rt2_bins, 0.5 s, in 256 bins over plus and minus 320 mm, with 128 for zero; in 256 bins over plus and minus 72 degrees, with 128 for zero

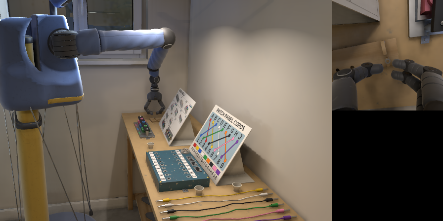R 741 114 903, 0 -1 -100, -91 41 0, 19, tips 0 -22 159, 15 20 160, -15 20 160. Base. Camera -225 -1920 1566, 45 85 -27, 89 -46 2

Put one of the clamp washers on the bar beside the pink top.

0 128 128 122 128 128 128 223 128 128 128 128 128 128 128 128 128 128 128 128
